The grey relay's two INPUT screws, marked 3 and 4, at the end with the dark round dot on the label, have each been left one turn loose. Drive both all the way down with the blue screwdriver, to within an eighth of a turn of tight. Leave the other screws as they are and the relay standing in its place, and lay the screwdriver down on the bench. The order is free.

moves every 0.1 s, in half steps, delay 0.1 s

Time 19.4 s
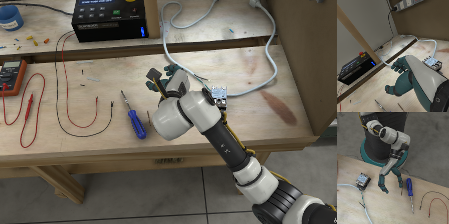C557 R483655379445558560576506565053t514513624i521581626m504581625r488582622l473584609e552665289

R441512481428508479500
R444518461433508481500
R446526444440506483500
R447530431447506485500
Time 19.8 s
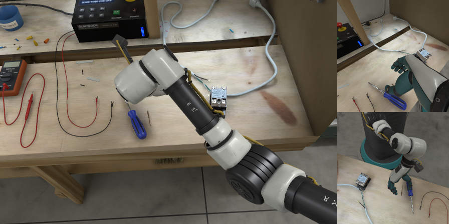C557 R472659375457585529582523553053t514513624i521581626m504581625r488582622l473584609e536643302

R457532432458504488500
R469524443470502491500
R486514462483500493500
R494504481
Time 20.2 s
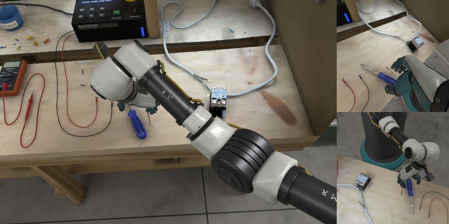C557 R465665363464593507585529544053t514513624i521581626m504581625r488582622l473584609e527628303

hold
hold
hold
R498534501501500502500t501505500i500495500m500495500r500495500l500496500
R497568503
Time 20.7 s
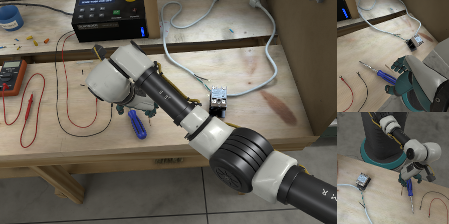C557 R464666362465594505585529544053t514513624i521581626m504581625r488582622l473584609e526627303

R499586503i500495500l500496500
R500570500t501510499i500495499m500498499l500498500
R501554497t500499500i500499500m500499500
R501538496t500499500l500499500
